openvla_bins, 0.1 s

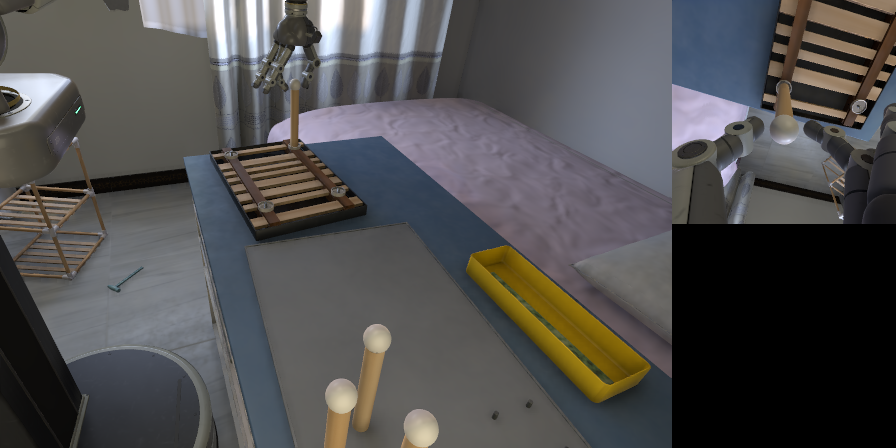R -118 -408 1168, -7 81 58, -79 31 -54, 45, tips 0 -35 176, 30 113 167, 0 33 178, -30 110 169. Base. Camera 1366, 7 -82 -57

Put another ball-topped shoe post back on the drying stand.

128 128 128 128 128 128 80 128 130 128 128 127 129 128 127 128 128 127 129 128 128 128
